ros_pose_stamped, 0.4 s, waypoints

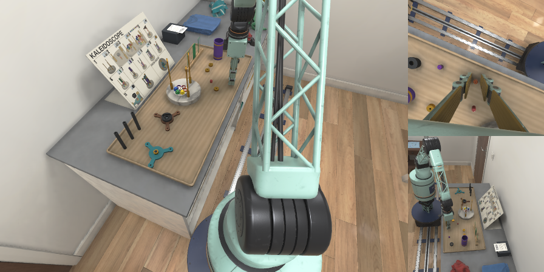R 627 -473 37, 0 0 -100, -71 70 0, 29. Base. Camera 37 166 718, 46 -35 -82, -61 -79 0
pose: {position: {x: 0.6266, y: -0.4727, z: 0.0367}, orientation: {x: -0.385, y: 0.923, z: -0.002, w: 0.000}}
gripper: {position: 0.0292}
base: {forward: 0.0000, left: 0.0000, turn_left: 0.000}

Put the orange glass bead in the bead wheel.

pose: {position: {x: 0.6268, y: -0.4728, z: 0.0367}, orientation: {x: -0.380, y: 0.925, z: -0.003, w: 0.001}}
gripper: {position: 0.0099}
base: {forward: -0.0002, left: 0.0000, turn_left: 0.000}
